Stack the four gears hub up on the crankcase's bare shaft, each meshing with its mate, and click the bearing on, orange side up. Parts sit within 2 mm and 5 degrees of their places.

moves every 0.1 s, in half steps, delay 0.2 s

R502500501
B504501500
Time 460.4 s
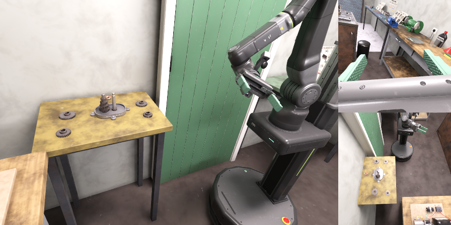C531 R574559370491507401408461506110e629475439

B514504500
B527508500
B539512501
B549515501
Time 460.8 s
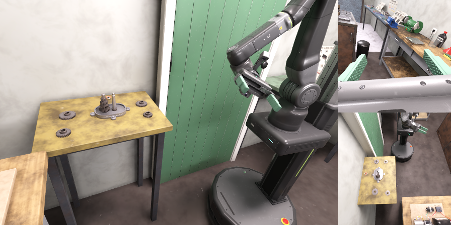C531 R570559367491507401408460506110e624475436

R497500497 B554517500
B556517500
B555517501
B550515501
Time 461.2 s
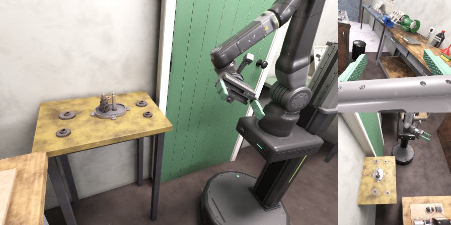C531 R549559353491507401408461505110e604475422

B542513500
B531509500
B517505500
hold
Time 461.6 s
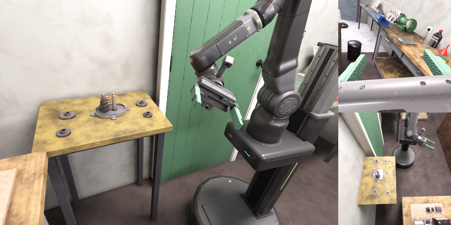C531 R532560341491507401408461505110e588475411

hold
hold
hold
hold
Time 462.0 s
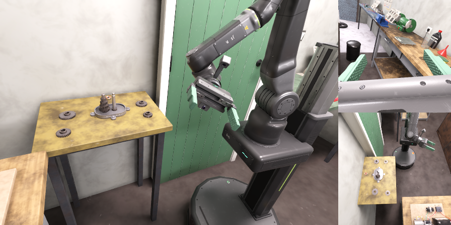C531 R532559341491507401408461505110e587475411

hold
hold
R491508520502508494500
R481518540507516490496
R473526558510522487500
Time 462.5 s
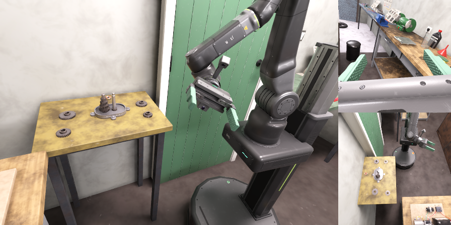C531 R530560342489508401408462507110e587475411

R468532569509528484494
R464532574510530482500
R463534576510530482497
R464536578510532482500
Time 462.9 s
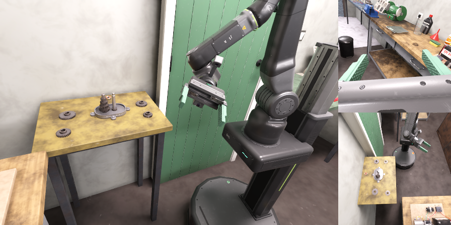C531 R524566355474516405407471521104e588475415

R464536580510532482497
R463536582508532482500
R461538586508532482500
R460540587508532482500
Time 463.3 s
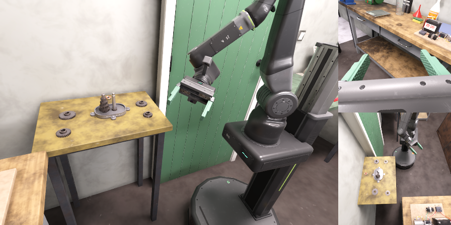C531 R516574373455527415411481541098e587475419

R460540589508532482495
R459542591507532483500
R460542594507532483496
R459542596505532483500
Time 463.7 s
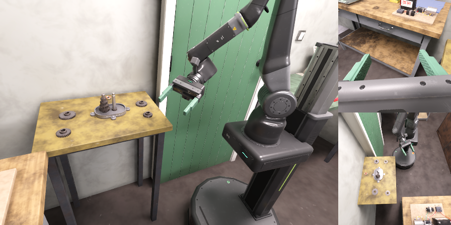C531 R507583392441538429421491561093e583477425

R459542596504532485497
R458542597506532485500
R460542598506530485497
R461540596506528487500
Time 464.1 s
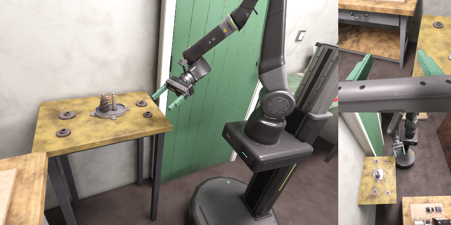C531 R498592414431548445437498577086e577480431

R461540592506528487500
R467534582505526489500
R473528569503522493497
R479522554504516495500
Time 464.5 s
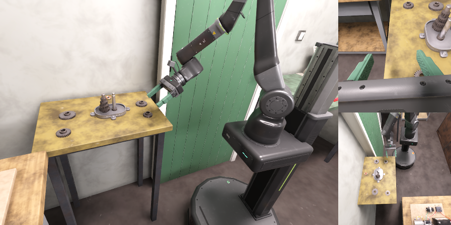C531 R489601435427557462454500589083e570484438

R484516537503512497500
R492508518
hold
hold
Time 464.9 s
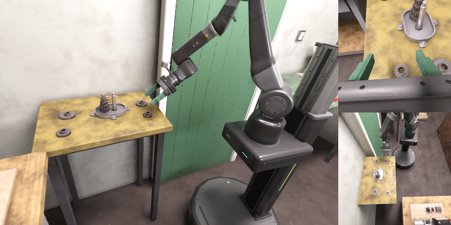C531 R485606446425560471464500593080e566486441

hold
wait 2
R503496497
hold
hold
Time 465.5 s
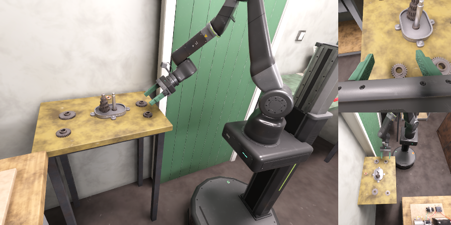C531 R484606446425560472465500594080e567486441

hold
R507516503500500500488
R511536509501500498472
R511550511
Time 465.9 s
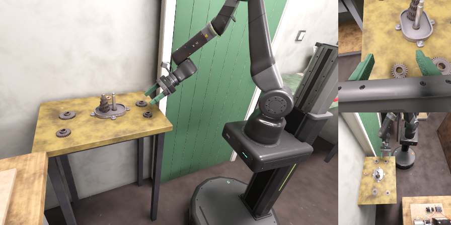C531 R485606446425560472464500593080e566487442

R507556509500500500465
R498554504
R489546495500500500497
R488536493
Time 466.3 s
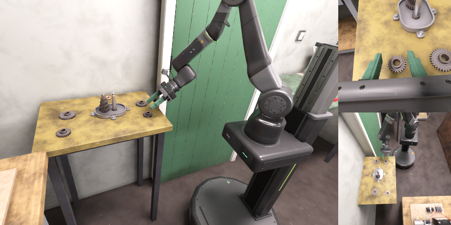C531 R486618448426561472465500594045e558494449

R492526494
R497512497
hold
hold
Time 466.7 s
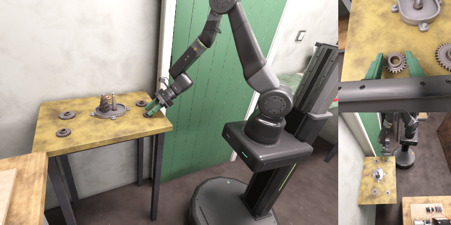C531 R484625447426561472465500594042e552499452

R501498498500500500460
R501498498500500500460
R503498499500500500460
hold
R503498499500500500473
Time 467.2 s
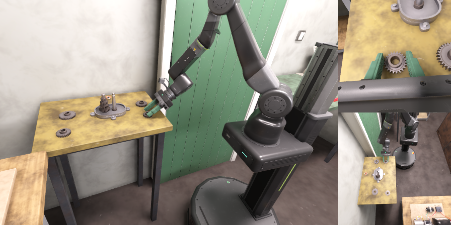C531 R483625447426561472465500594038e552499451

hold
hold
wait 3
R491474501499500502500
R479446504
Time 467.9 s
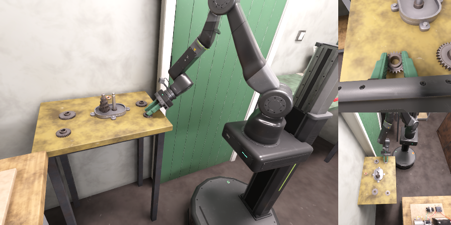C531 R484625447426561472465500594026e552499451

R460430507
R442424508500498500500
R428426511
R425430513501502503500
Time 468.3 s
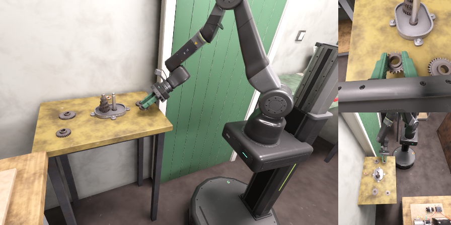C531 R475612449426561471464501593026e558493444

R431440514501504503500
R441450510500504500500
R456462507
R472472505502502501500
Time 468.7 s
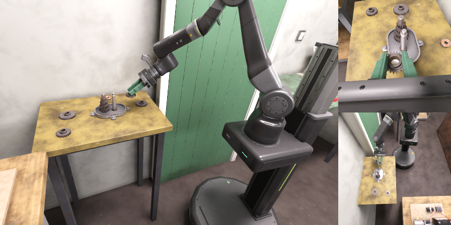C531 R459599452426561472465501594026e558491440

R488486503
R498494499
hold
hold
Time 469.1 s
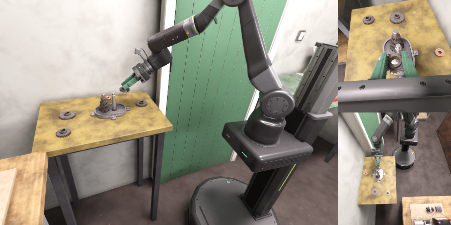C531 R455595453425561473466500594026e557491439

hold
R481500494
R460500492500498500500
R452502490500496500500
R458502491
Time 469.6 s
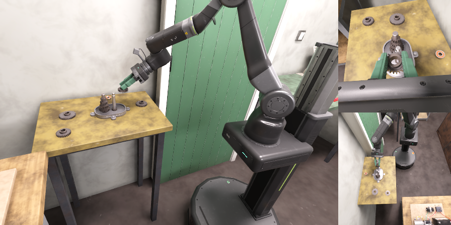C531 R450596452426561472465500594026e554493438

R471502492
R481504494
R490512498
R498518499
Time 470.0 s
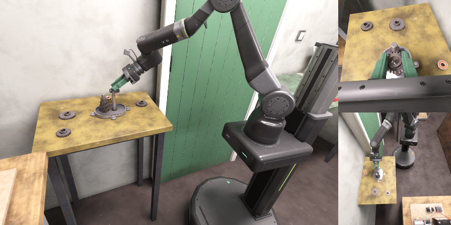C531 R442597450426561472464500593026e549497438

R503520499
R503524499
R503534499
R503546499
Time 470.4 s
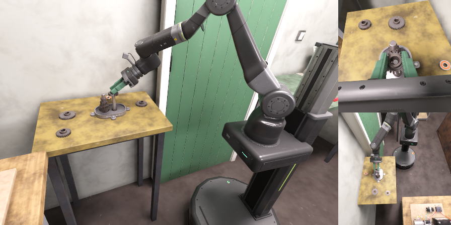C531 R442602450426561472464500593026e546499439

R503552499
R503550499
R503540499
R503528499
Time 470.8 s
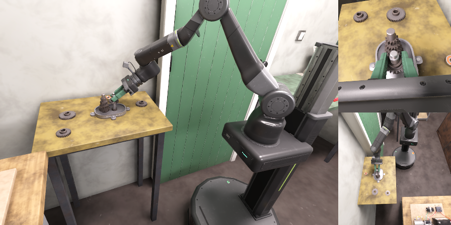C531 R442614450426561472464500593026e541505442

R503520497
R503516497500500500514
R503510499
hold
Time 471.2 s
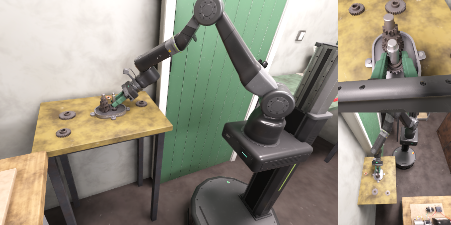C531 R442620450426561472465500594026e538509443

hold
hold
hold
hold
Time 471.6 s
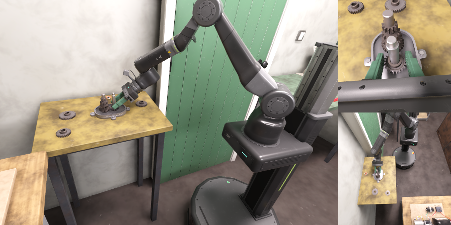C531 R442620450426561472464500593040e538509443

hold
R503470499499498502500
R502440496499496502500
R503414497499496502500
R502402496498496504500
R494398489498494504500
